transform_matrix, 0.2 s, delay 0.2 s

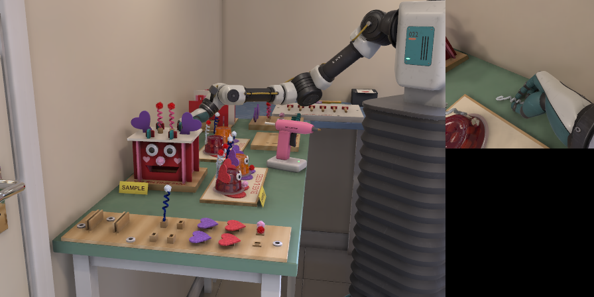R 537 -530 14, 33 39 -86, 78 -62 1, 4, tips 18 31 125, 16 57 126, 6 44 74, -10 40 66, -22 39 59. Base. Camera 1346 811 434, -56 -79 -27, -81 58 0
matrix: 0.530 0.782 0.328 0.537 0.678 -0.623 0.391 -0.530 0.510 0.015 -0.860 0.014; gripper: 0.004; thumb: 0.018 0.031 0.125; index: 0.016 0.057 0.126; middle: 0.006 0.044 0.074; ring: -0.010 0.040 0.066; little: -0.022 0.039 0.059
base: 0.000 0.000 0.000

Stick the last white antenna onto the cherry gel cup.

matrix: 0.531 0.781 0.327 0.538 0.678 -0.624 0.388 -0.531 0.508 0.016 -0.861 0.025; gripper: 0.000; thumb: 0.017 0.042 0.122; index: 0.018 0.047 0.122; middle: 0.006 0.043 0.071; ring: -0.010 0.040 0.063; little: -0.021 0.039 0.057
